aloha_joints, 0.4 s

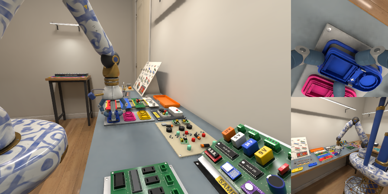R joints -38 25 -2 122 1 33 -56, 373 222 21, 1 0 -100, 0 100 0, 47, tips 0 -31 134, 28 16 133, -28 15 133. Torso joints 521. Base. Camera 378 -347 265, 23 94 -26, 97 -24 2
[-0.655, 0.429, -0.041, 2.129, 0.025, 0.576, -0.976, 0.33, 0.000, -0.031, 0.134, 0.028, 0.016, 0.133, -0.028, 0.015, 0.133, 0.521, 0.000, 0.000, 0.000]

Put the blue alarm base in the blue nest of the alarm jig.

[-0.652, 0.446, -0.038, 2.132, 0.027, 0.553, -0.977, 0.34, 0.000, -0.033, 0.135, 0.028, 0.016, 0.134, -0.029, 0.016, 0.135, 0.521, 0.000, 0.000, 0.000]
